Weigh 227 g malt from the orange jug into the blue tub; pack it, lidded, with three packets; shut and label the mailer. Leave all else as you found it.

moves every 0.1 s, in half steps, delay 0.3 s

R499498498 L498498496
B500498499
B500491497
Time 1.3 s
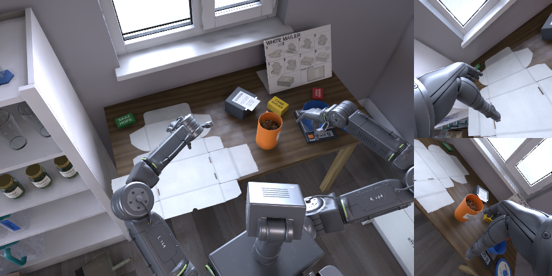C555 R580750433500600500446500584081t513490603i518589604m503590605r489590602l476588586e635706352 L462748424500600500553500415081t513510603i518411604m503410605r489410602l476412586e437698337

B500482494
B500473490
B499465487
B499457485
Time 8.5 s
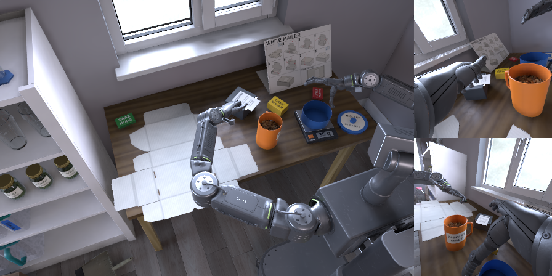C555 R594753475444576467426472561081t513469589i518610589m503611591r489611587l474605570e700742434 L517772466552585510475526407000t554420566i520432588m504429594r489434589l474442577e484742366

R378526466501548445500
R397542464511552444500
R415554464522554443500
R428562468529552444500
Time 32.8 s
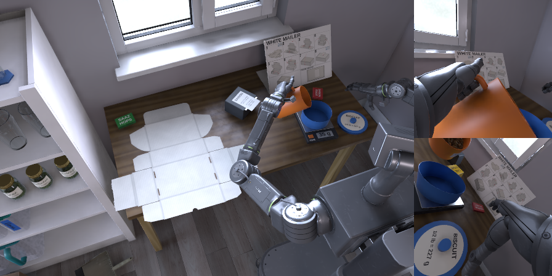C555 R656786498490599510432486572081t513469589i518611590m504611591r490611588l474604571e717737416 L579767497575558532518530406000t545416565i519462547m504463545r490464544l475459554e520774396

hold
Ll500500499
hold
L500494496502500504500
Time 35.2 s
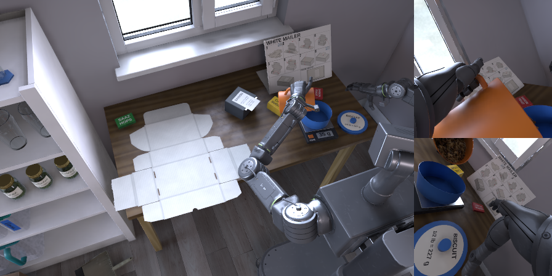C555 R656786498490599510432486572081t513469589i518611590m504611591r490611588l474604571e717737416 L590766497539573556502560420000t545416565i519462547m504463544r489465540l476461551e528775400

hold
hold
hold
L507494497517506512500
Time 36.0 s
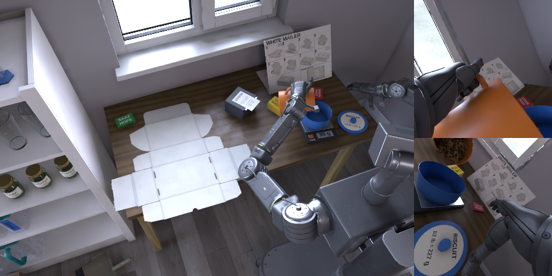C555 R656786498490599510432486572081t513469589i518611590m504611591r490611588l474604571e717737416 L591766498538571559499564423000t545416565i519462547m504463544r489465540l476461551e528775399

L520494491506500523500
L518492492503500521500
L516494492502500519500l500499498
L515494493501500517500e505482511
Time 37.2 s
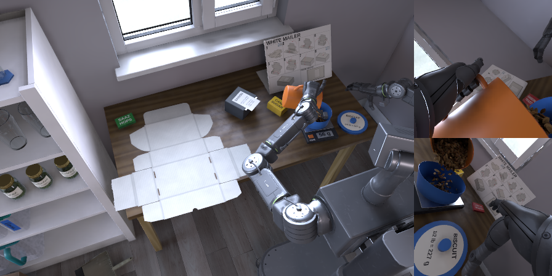C555 R656786498490599510432486572081t513469589i518611590m504611591r490611588l474604571e717737416 L599765497518571569474571434000t545416565i519462547m504463544r489465540l475463551e532773402

L504496494500500509500e504492505
L504496494
L504496494501500506500
L503494497501500506500
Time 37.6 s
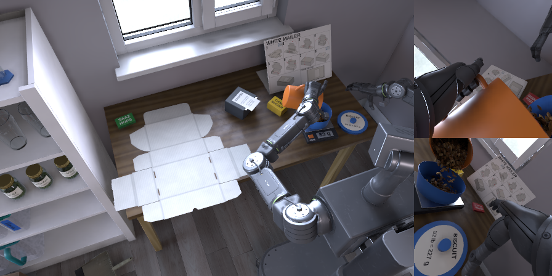C555 R656786498490599510432486572081t513469589i518611590m504611591r490611588l474604571e717737416 L600765497515570569471570435000t545416565i519462547m504463544r489465540l476463550e532772403

L503494497501500506500
L503496497
L500496496
L488496497498500490500
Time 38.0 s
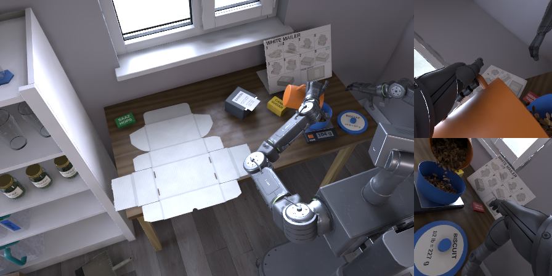C555 R656786498490599510432486572081t513469589i518611590m504611591r490611588l474604571e717737416 L601765497513571569469570435000t545416565i519462547m504463544r489465540l476463550e533772403

L471496500495500476500
L461498502492500464500e481520482
L460498503493500461500e481520482
L470498501494500472500e488514488
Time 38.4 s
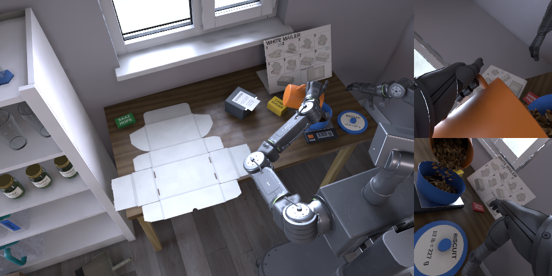C555 R656786498490599510432486572081t513469589i518611590m504611591r490611588l474604571e717737416 L600765497515571569471570435000t545416565i519462547m504463544r489465540l476463550e533771403

Le493506494
hold
hold
hold
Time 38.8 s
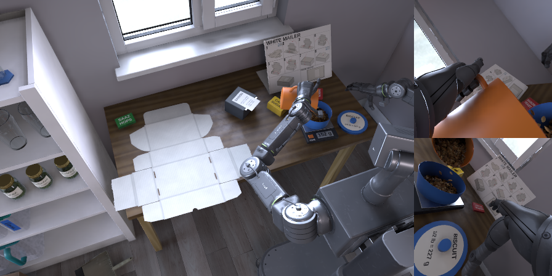C555 R656786498490599510432486572081t513469589i518611590m504611591r490611588l474604571e717737416 L595765498530569566486572432000t545416565i519462547m504463544r489465540l476463550e530775400

hold
hold
hold
hold
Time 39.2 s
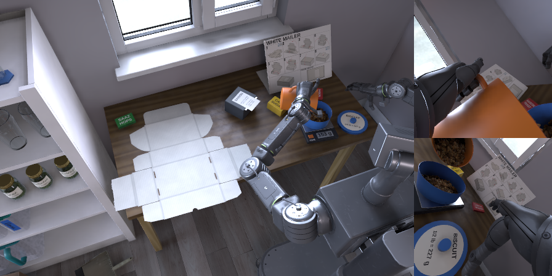C555 R656786498490599510432486572081t513469589i518611590m504611591r490611588l474604571e717738416 L595765498530569566486572432000t545416565i519462547m504463544r489465540l476463550e530776400

hold
hold
hold
hold
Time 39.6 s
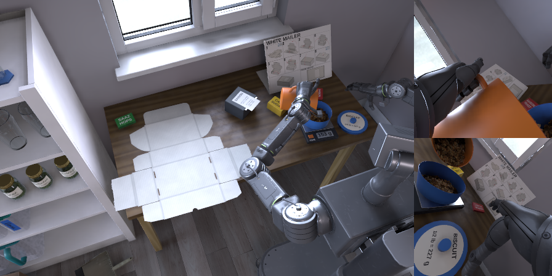C555 R656786498490599510432486572081t513469589i518611590m504611591r490611588l474604571e717738416 L595765498530569566486572432000t545416565i519462547m504463544r489465540l476463550e530776400

hold
L522496496516500526500
L543494493527502549500
L553494491529502557500e527480520
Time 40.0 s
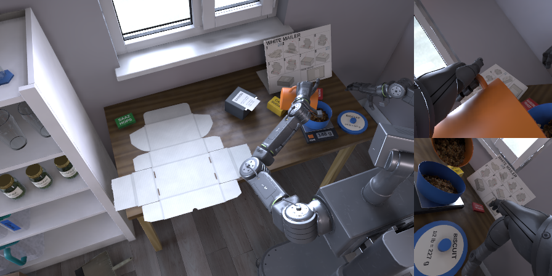C555 R656786498490599510432486572081t513469589i518611590m504611591r490611588l474604571e717738416 L595765498530569566486572432000t545416565i519462547m504463544r489465540l476463550e530776400

L546494490519502551500e521472521
L527496492509500533500e511478515
L512496492503500516500e506486508
L502496495e502492504
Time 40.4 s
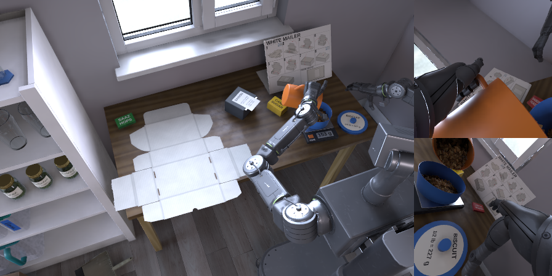C555 R656786498490599510432486572081t513469589i518611590m504611591r490611588l474604571e717738416 L601765498514565575468575441000t545416565i519462547m504463544r489465540l476463550e533775402

Le501494502
hold
hold
hold
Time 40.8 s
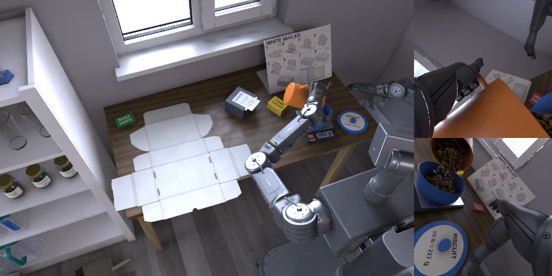C555 R656786498490599510432486572081t513469589i518611590m504611591r490611588l474604571e717737416 L603765497508564576461573443000t545416565i519462547m504463544r489465540l476463550e534772403

hold
hold
hold
hold
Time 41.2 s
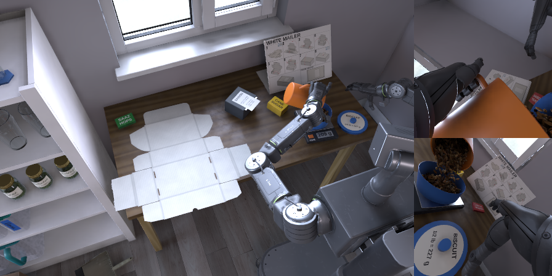C555 R656786498490599510432486572081t513469589i518611590m504611591r490611588l474604571e717737416 L603765497508564576461572443000t545416565i519462547m504463544r489465540l476463550e534772403

L497498497500500500500
L484496499498500486500
L470496503494500472500
L460496503493500461500
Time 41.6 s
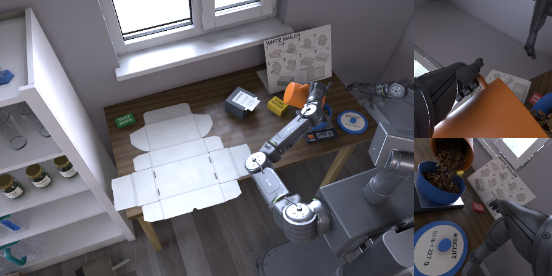C555 R656786498490599510432486572081t513469589i518611590m504611591r490611588l474604571e717737416 L603765497508564576461572443000t545416565i519462547m504463544r489465540l476463550e534772403

L461498502494500463500
L474498501494500474500
L487498500
hold
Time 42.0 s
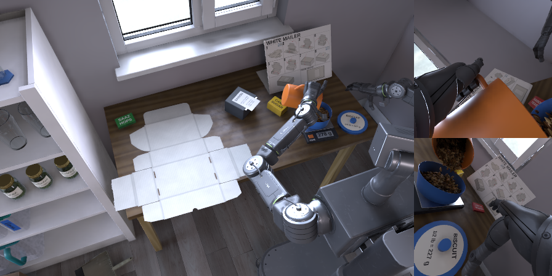C555 R656786498490599510432486572081t513469589i518611590m504611591r490611588l474604571e717737416 L599764498519564574473576441000t545416565i519462547m504463544r489465540l476463550e533775401

hold
hold
hold
hold
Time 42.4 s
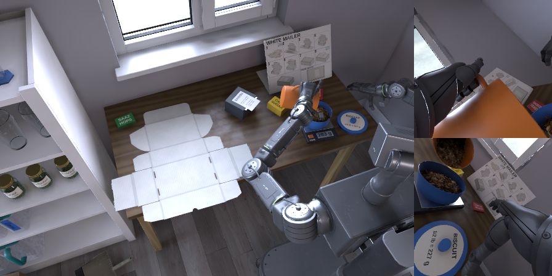C555 R656786498490599510432486572081t513469589i518611590m504611591r490611588l474604571e717737416 L597765498524564573480577440000t545416565i519462547m504463544r489465540l476463549e532777400

hold
hold
hold
Rt500501500i500499501
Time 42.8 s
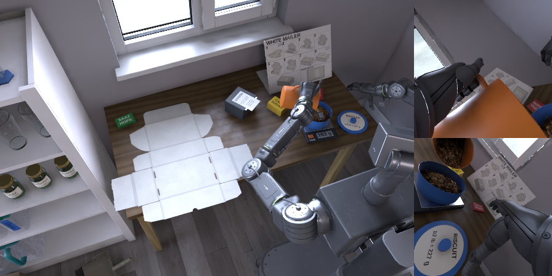C555 R656786498490599510432486572081t513469589i518611590m504611591r490611588l474604571e717737416 L597765498524564573480577440000t545416565i519462547m504463544r489465540l476463549e532777400

Rt500504504i500494505m500497503r500499501
Rt502510509i500490508m500492507r500493505l500499502
Rt501516512i500484511m500483512r500486510l501493508
Rt500517510i500485509m500482511r500484511l501490510
Ri500489506r500489508l502487511
Ri500494503r500493504l501492507
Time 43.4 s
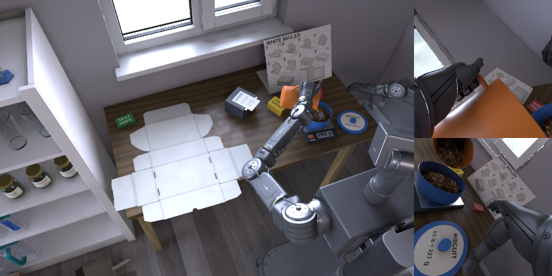C555 R656786498490599510432486572081t514475595i518603596m504606596r490607591l474603572e717737416 L597765498524564573480577440000t545416565i519462547m504463544r489465540l476463549e532777400

Rm500498501r500495503
Rl500497502
Rt499506502i500494502m500496501r500495501l501496502 L497498497501500497500
Rt499512501i500487501m500491500r500491500l501494504 L480498500498500481500
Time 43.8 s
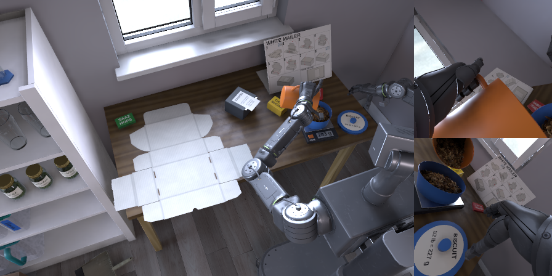C555 R656786498490599510432486572081t513489603i518590604m504590605r490593601l476591584e717737416 L597765498524564573480577440000t545416565i519462547m504463544r489465540l476463549e532777400

Rt499516501i500484501m500488500r500488500l500491504 L460500503494500463500e488520484
Rt500512500i500488500m500488500r500488500l500490504 L443500506489500448500e485526478
Rt500510500i500489500m500488500r500488500 L437500507487500440500e489528476
Rt500511500i500488500m500488500r500488500l500491502 L435498508488500437500l500500499e492528477
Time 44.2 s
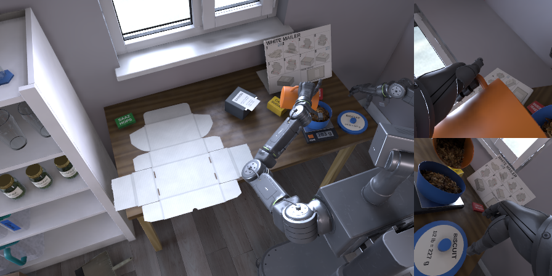C555 R656786498490599510432486572071t513498605i518580606m504584605r490585602l477584588e717737416 L595765499528562573484578439000t545416565i519462547m504463544r489465540l476463549e532778399

Rt500511500i500488500m500488500r500488500l500488501 L437496507488498437500e493524479
Rt500510500i500495500m500488500r500488500l500488500 L437494507489498439500
Rt500503500i500496500m500495500r500495500l500492500 L435492504491498438500l500500499
Rt500503500m500496500r500496500 L435494493492494440500
